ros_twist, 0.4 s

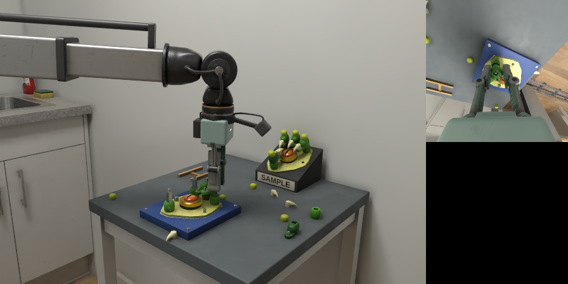R 566 -588 78, -1 0 -100, -89 -46 1, 24. Base. Camera 1 -1083 366, 72 64 -27, 67 -74 1

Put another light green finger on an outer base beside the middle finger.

twist: {linear: {x: 0.000, y: 0.000, z: -0.019}, angular: {x: 0.00, y: 0.00, z: 0.00}}
gripper: {position: 0.014}
cmd_vel: {linear: {x: 0.000, y: 0.000}, angular: {z: 0.000}}
